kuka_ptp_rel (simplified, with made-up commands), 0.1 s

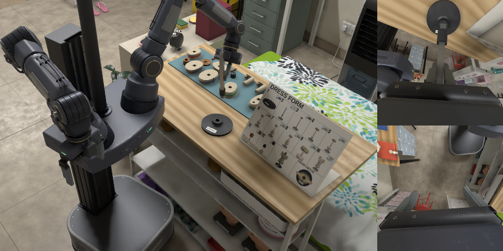R joints 19 -6 2 93 -19 87 -18, 323 -399 433, 0 0 -100, 0 100 0, 110. L joints 66 17 11 98 14 76 -141, 300 428 250, 13 -61 -78, 98 18 3, 16. Torso joints 583. Base. Camera 980 -887 1320, -40 62 -68, 83 56 3

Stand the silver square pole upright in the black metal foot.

R: PTP_REL {A1 0.02, A2 -0.01, A3 -0.03, A4 0.01, A5 0.01, A6 -0.02, A7 -0.05}
L: PTP_REL {A1 -0.49, A2 4.86, A3 0.54, A4 -1.47, A5 -0.73, A6 0.80, A7 -2.02}
L: GRIP(0.0)
